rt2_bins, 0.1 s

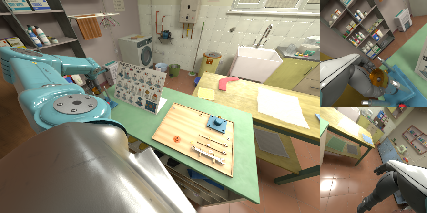R 371 -450 1142, 0 0 -100, 97 -24 0, 96, tips 15 -12 123, 21 106 124, 4 106 125. L 104 832 1016, -1 0 -100, 39 -92 0, 53, tips 16 -11 124, 24 -80 125, 6 -80 125. Base. Head 53 45. Camera 90 65 1458, 43 57 -70, 80 -60 0

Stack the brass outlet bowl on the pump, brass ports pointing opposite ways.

0 128 128 128 128 128 128 0 128 128 128 128 128 128 128 128 128 128 128 126 128 128 128 153 128 128 128 128 128 128 128 128 128 128 128 128 128 128
